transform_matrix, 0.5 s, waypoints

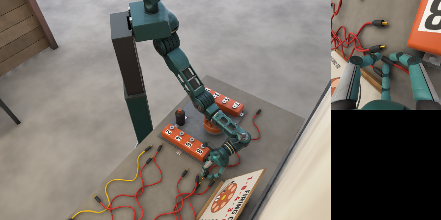R 157 -503 21, -61 -23 -76, 71 26 -65, 24, tips 0 -21 152, 16 9 152, -18 10 152. Base. Camera -44 -1027 1180, 5 64 -77, 98 -17 -8
matrix: -0.345 0.714 -0.609 0.157 0.939 0.261 -0.226 -0.503 -0.003 -0.650 -0.760 0.021; gripper: 0.024; thumb: 0.000 -0.021 0.152; index: 0.016 0.009 0.152; middle: -0.018 0.010 0.152
base: 0.000 0.000 0.000

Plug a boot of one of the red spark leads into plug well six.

matrix: -0.344 0.714 -0.610 0.157 0.939 0.258 -0.228 -0.503 -0.005 -0.651 -0.759 0.018; gripper: 0.000; thumb: 0.000 -0.012 0.152; index: -0.003 -0.002 0.141; middle: 0.008 -0.004 0.136
